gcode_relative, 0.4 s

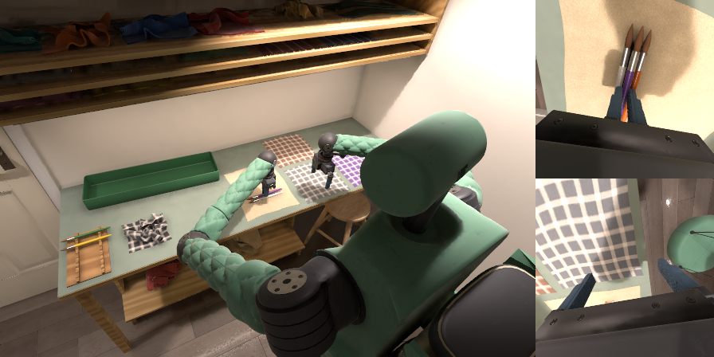R 647 -364 108, 0 1 -100, -100 9 0, 110. L 760 -126 25, 0 0 -100, 100 -9 0, 11. Base. Camera -77 426 1045, 61 -41 -68, -52 -85 4

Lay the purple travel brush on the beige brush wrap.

T2 G91 G1 X0.4 Y0.1 Z0.1 A0.1 B0.0 C0.0 S25.6
